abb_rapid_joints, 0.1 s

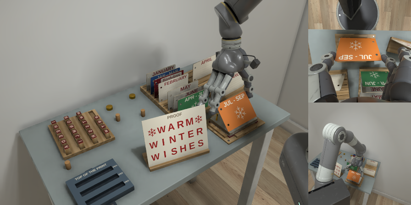R joints 59 19 -6 119 -15 66 -119, 235 -343 104, -10 23 -97, 82 57 5, 133, tips 0 -81 176, 30 111 167, 0 75 178, -30 113 167. Torso joints 699. Base. Camera 445 464 692, 5 -80 -60, -100 -4 -2
MoveAbsJ [58.7,19.0,-5.5,119.2,-15.3,66.3,-119.0], vmax, fine, tool0;
g_MoveTo 132.9;
Set_thumb [0.0,-81.4,176.3];
Set_index [30.3,111.3,166.8];
Set_middle [0.0,74.8,177.7];
Set_ring [-30.3,112.5,167.0];
Set_torso [698.9];
Set_base [0.0,0.0,0.0];

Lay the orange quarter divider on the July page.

MoveAbsJ [57.9,22.2,-5.6,117.6,-14.7,63.8,-116.2], vmax, fine, tool0;
g_MoveTo 118.1;
Set_thumb [0.0,-78.0,177.1];
Set_index [30.3,111.4,166.8];
Set_middle [0.0,70.2,178.5];
Set_ring [-30.3,117.4,163.0];
